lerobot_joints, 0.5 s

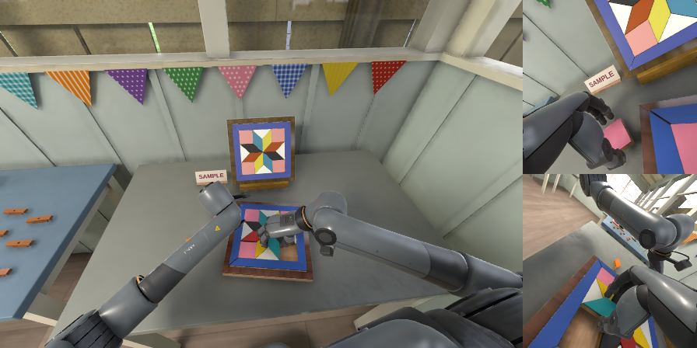R joints -8 62 -24 137 62 -49 -24, 394 -149 51, 9 9 -99, 39 91 12, 33, tips 17 21 123, 26 71 125, 6 71 125, -13 41 61. L joints 33 14 -53 89 0 -84 71, 583 -7 31, 0 0 -100, -98 -18 0, 57, tips 17 -9 124, 27 -82 125, 6 -83 125, -13 -40 66. Torso joints 705. Base. Camera 129 -25 624, 69 -22 -69, -30 -95 0
{"right_j1.pos": -7.7, "right_j2.pos": 61.9, "right_j3.pos": -24.2, "right_j4.pos": 137.3, "right_j5.pos": 62.1, "right_j6.pos": -48.8, "right_j7.pos": -24.1, "right_grip.pos": 34, "right_thumb_x.pos": 17.1, "right_thumb_y.pos": 21.4, "right_thumb_z.pos": 123.5, "right_index_x.pos": 25.7, "right_index_y.pos": 70.7, "right_index_z.pos": 124.8, "right_middle_x.pos": 5.6, "right_middle_y.pos": 71.1, "right_middle_z.pos": 125.0, "right_ring_x.pos": -13.3, "right_ring_y.pos": 41.2, "right_ring_z.pos": 60.8, "left_j1.pos": 33.0, "left_j2.pos": 14.0, "left_j3.pos": -52.8, "left_j4.pos": 89.4, "left_j5.pos": -0.1, "left_j6.pos": -83.7, "left_j7.pos": 71.0, "left_grip.pos": 59, "left_thumb_x.pos": 16.6, "left_thumb_y.pos": -9.4, "left_thumb_z.pos": 123.8, "left_index_x.pos": 26.8, "left_index_y.pos": -82.2, "left_index_z.pos": 124.5, "left_middle_x.pos": 5.6, "left_middle_y.pos": -82.6, "left_middle_z.pos": 124.9, "left_ring_x.pos": -13.1, "left_ring_y.pos": -40.1, "left_ring_z.pos": 66.2, "t1.pos": 704.7, "forward.pos": 0.0, "left.pos": 0.0, "turn_left.pos": 0.0}

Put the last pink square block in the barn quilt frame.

{"right_j1.pos": -7.0, "right_j2.pos": 63.2, "right_j3.pos": -22.2, "right_j4.pos": 138.3, "right_j5.pos": 64.4, "right_j6.pos": -49.7, "right_j7.pos": -23.4, "right_grip.pos": 46, "right_thumb_x.pos": 17.0, "right_thumb_y.pos": 16.3, "right_thumb_z.pos": 123.4, "right_index_x.pos": 26.8, "right_index_y.pos": 77.4, "right_index_z.pos": 124.8, "right_middle_x.pos": 5.6, "right_middle_y.pos": 77.1, "right_middle_z.pos": 125.0, "right_ring_x.pos": -13.3, "right_ring_y.pos": 40.2, "right_ring_z.pos": 63.8, "left_j1.pos": 32.5, "left_j2.pos": 13.7, "left_j3.pos": -53.3, "left_j4.pos": 88.1, "left_j5.pos": -0.9, "left_j6.pos": -82.5, "left_j7.pos": 71.9, "left_grip.pos": 34, "left_thumb_x.pos": 17.3, "left_thumb_y.pos": -16.7, "left_thumb_z.pos": 122.9, "left_index_x.pos": 26.4, "left_index_y.pos": -75.0, "left_index_z.pos": 124.6, "left_middle_x.pos": 5.6, "left_middle_y.pos": -75.2, "left_middle_z.pos": 124.0, "left_ring_x.pos": -13.1, "left_ring_y.pos": -40.1, "left_ring_z.pos": 63.2, "t1.pos": 704.7, "forward.pos": 0.0, "left.pos": 0.0, "turn_left.pos": 0.0}
